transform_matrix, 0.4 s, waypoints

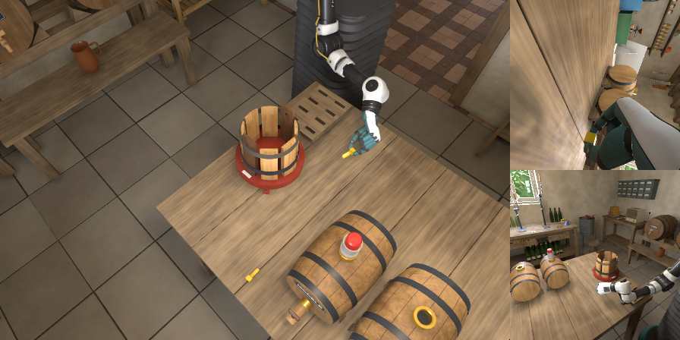R 530 -439 846, -4 -83 -56, 100 -3 -2, 6, tips 15 31 124, 16 59 126, 7 45 62, -10 43 56, -22 42 51. Base. Camera 952 -1096 1909, -45 26 -85, 57 82 -5
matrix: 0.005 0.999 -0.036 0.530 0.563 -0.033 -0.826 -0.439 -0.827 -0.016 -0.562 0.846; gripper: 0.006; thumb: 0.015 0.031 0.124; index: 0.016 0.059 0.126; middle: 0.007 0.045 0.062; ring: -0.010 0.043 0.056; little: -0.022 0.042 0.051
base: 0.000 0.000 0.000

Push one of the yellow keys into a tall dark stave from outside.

matrix: 0.005 0.999 -0.035 0.529 0.564 -0.032 -0.825 -0.440 -0.826 -0.016 -0.563 0.846; gripper: 0.000; thumb: 0.017 0.044 0.120; index: 0.018 0.047 0.122; ring: -0.011 0.043 0.056; little: -0.021 0.042 0.051
base: -0.068 -0.033 0.086
